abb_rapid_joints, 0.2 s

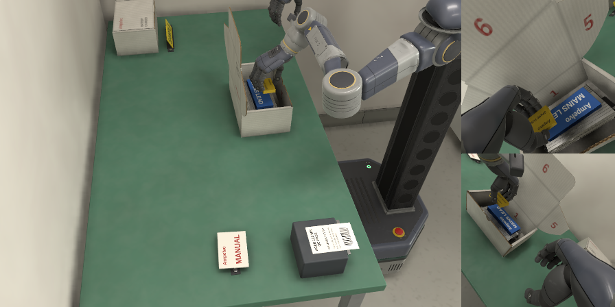R joints 87 69 -69 134 75 -85 19, 358 -244 209, -1 0 -100, 94 34 -1, 50, tips 15 14 124, 21 79 126, 4 79 125, -12 80 121, -27 82 109. L joints 18 80 -90 105 43 -90 87, 472 8 142, 0 0 -100, -100 -2 0, 35, tips 15 -23 124, 21 -73 125, 4 -73 125, -13 -72 122, -27 -69 109. Torso joints 565. Base. Camera 719 1130 1019, -8 -69 -72, -99 13 -1
T_ROB_R: MoveAbsJ [86.9,68.6,-69.2,133.6,74.9,-84.8,19.4], vmax, fine, tool0;
T_ROB_R: g_MoveTo 49.8;
T_ROB_R: Set_thumb [14.8,14.2,124.2];
T_ROB_R: Set_index [20.5,79.1,125.7];
T_ROB_R: Set_middle [3.9,78.9,124.8];
T_ROB_R: Set_ring [-12.0,80.1,121.1];
T_ROB_R: Set_little [-27.5,81.8,109.2];
T_ROB_L: MoveAbsJ [18.3,80.3,-90.3,104.6,43.2,-90.2,86.5], vmax, fine, tool0;
T_ROB_L: g_MoveTo 35.2;
T_ROB_L: Set_thumb [15.3,-22.9,124.1];
T_ROB_L: Set_index [20.7,-73.5,125.2];
T_ROB_L: Set_middle [4.0,-72.7,125.1];
T_ROB_L: Set_ring [-12.8,-72.3,121.7];
T_ROB_L: Set_little [-27.4,-68.8,109.1];
Set_torso [565.2];
Set_base [0.0,0.0,0.0];

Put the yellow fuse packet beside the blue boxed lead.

T_ROB_R: g_MoveTo 50.2;
T_ROB_R: Set_thumb [14.8,14.3,124.3];
T_ROB_R: Set_index [20.5,79.1,125.8];
T_ROB_R: Set_middle [4.0,79.1,124.8];
T_ROB_R: Set_ring [-11.9,80.3,121.2];
T_ROB_R: Set_little [-27.5,82.1,109.5];
T_ROB_L: MoveAbsJ [18.6,77.2,-93.1,101.4,39.6,-86.3,85.8], vmax, fine, tool0;
T_ROB_L: g_MoveTo 20.2;
T_ROB_L: Set_thumb [14.8,-33.0,122.0];
T_ROB_L: Set_index [20.7,-68.6,124.6];
T_ROB_L: Set_middle [4.1,-68.0,123.7];
T_ROB_L: Set_ring [-12.7,-71.2,121.5];
T_ROB_L: Set_little [-27.4,-68.6,109.1];
Set_base [0.0,0.1,0.0];
